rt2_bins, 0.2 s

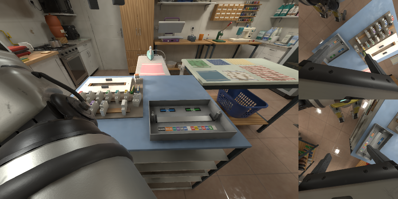R 279 -42 443, 0 0 -100, 0 100 0, 110. L 220 343 456, 1 -1 -100, -1 100 -1, 110. Base. Head 48 39. Camera 97 63 426, 52 58 -63, 74 -67 0

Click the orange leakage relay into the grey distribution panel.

0 128 128 128 128 128 128 0 131 143 129 122 116 140 0 128 128 128 128 128
